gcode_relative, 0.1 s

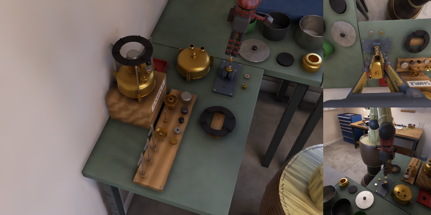R 577 -227 169, 7 3 -100, -43 90 0, 19. Camera 83 616 1162, 41 -40 -82, -71 -70 -2

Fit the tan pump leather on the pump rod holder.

G91 G1 X0.0 Y0.0 Z-2.0 A0.0 B0.0 C0.0 S16.8
